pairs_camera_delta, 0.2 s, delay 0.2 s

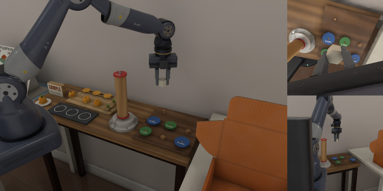R 79 -58 981, 2 87 49, 100 -4 3, 31. Camera 648, -2 -87 -49

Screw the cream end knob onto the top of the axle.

position x=-66 y=-37 z=-20 rotation rx=-0.4 ry=-14.8 rz=-8.0 grip=-31
